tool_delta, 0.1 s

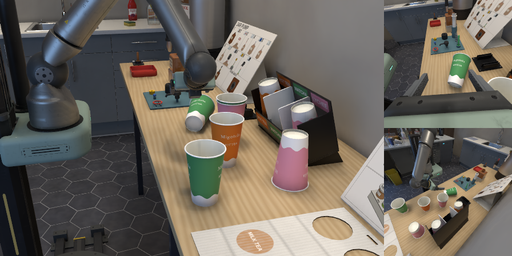R -7 344 1111, -13 51 85, 99 0 15, 96. Camera 502, 0 39 92, 100 0 0

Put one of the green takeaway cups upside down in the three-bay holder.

R471498502474504515500
